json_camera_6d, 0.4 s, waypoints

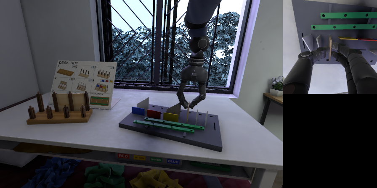R 221 45 686, -4 95 32, -92 -16 36, 0, tips 0 -11 177, 15 12 178, -15 12 178. Base. Camera 367, 1 -95 -31
{"arm": {"position": [0.221, 0.045, 0.686], "rotation": [-0.389, 0.281, -0.878, -0.920, -0.164, 0.355], "gripper": 0.000, "thumb": [0.000, -0.011, 0.177], "index": [0.015, 0.012, 0.178], "middle": [-0.015, 0.012, 0.178]}, "base": [0.000, 0.000, 0.000]}

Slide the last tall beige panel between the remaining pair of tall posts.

{"arm": {"position": [0.218, -0.012, 0.668], "rotation": [-0.387, 0.281, -0.878, -0.921, -0.163, 0.354], "gripper": 0.000, "thumb": [0.000, -0.004, 0.174], "index": [0.015, 0.006, 0.177], "middle": [-0.015, 0.009, 0.177]}, "base": [0.000, 0.000, 0.000]}
